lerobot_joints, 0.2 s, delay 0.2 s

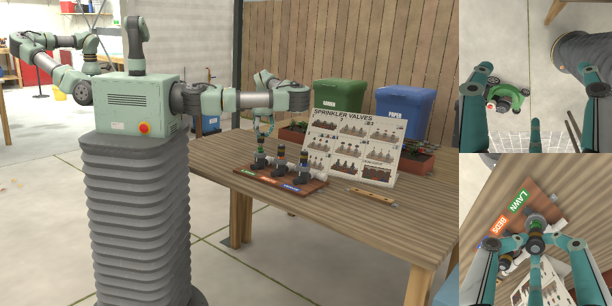R joints 104 83 -98 123 -123 116 -161, 345 -420 177, 0 0 -100, 95 -30 0, 25, tips 0 -21 145, 18 10 145, -17 10 145. L joints -10 116 26 120 -95 107 -86, 334 385 313, 0 0 -100, 0 -100 0, 142, tips 0 82 147, 71 -41 147, -71 -41 147. Torso joints 400. Base. Camera -1280 -650 644, 92 21 -32, 23 -97 2
{"right_j1.pos": 104.3, "right_j2.pos": 83.3, "right_j3.pos": -97.5, "right_j4.pos": 123.2, "right_j5.pos": -123.5, "right_j6.pos": 116.1, "right_j7.pos": -161.3, "right_grip.pos": 18, "right_thumb_x.pos": 0.0, "right_thumb_y.pos": -21.1, "right_thumb_z.pos": 145.5, "right_index_x.pos": 17.7, "right_index_y.pos": 10.5, "right_index_z.pos": 145.1, "right_middle_x.pos": -17.3, "right_middle_y.pos": 9.8, "right_middle_z.pos": 144.9, "left_j1.pos": -9.8, "left_j2.pos": 116.4, "left_j3.pos": 25.7, "left_j4.pos": 120.4, "left_j5.pos": -94.6, "left_j6.pos": 107.5, "left_j7.pos": -86.0, "left_grip.pos": 100, "left_thumb_x.pos": 0.0, "left_thumb_y.pos": 82.0, "left_thumb_z.pos": 146.6, "left_index_x.pos": 71.1, "left_index_y.pos": -41.1, "left_index_z.pos": 146.5, "left_middle_x.pos": -71.1, "left_middle_y.pos": -41.0, "left_middle_z.pos": 146.5, "t1.pos": 400.4, "forward.pos": 0.0, "left.pos": 0.0, "turn_left.pos": 0.0}

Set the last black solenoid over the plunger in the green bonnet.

{"right_j1.pos": 104.1, "right_j2.pos": 83.1, "right_j3.pos": -97.7, "right_j4.pos": 123.2, "right_j5.pos": -123.7, "right_j6.pos": 116.1, "right_j7.pos": -162.7, "right_grip.pos": 7, "right_thumb_x.pos": 0.0, "right_thumb_y.pos": 0.8, "right_thumb_z.pos": 134.5, "right_index_x.pos": -8.9, "right_index_y.pos": -5.4, "right_index_z.pos": 128.0, "right_middle_x.pos": 8.6, "right_middle_y.pos": -5.9, "right_middle_z.pos": 128.0, "left_j1.pos": -9.7, "left_j2.pos": 116.3, "left_j3.pos": 25.7, "left_j4.pos": 120.5, "left_j5.pos": -94.7, "left_j6.pos": 107.6, "left_j7.pos": -86.0, "left_grip.pos": 100, "left_thumb_x.pos": 0.0, "left_thumb_y.pos": 82.0, "left_thumb_z.pos": 146.6, "left_index_x.pos": 71.1, "left_index_y.pos": -41.1, "left_index_z.pos": 146.5, "left_middle_x.pos": -71.1, "left_middle_y.pos": -41.0, "left_middle_z.pos": 146.5, "t1.pos": 400.5, "forward.pos": 0.1, "left.pos": 0.0, "turn_left.pos": 0.0}
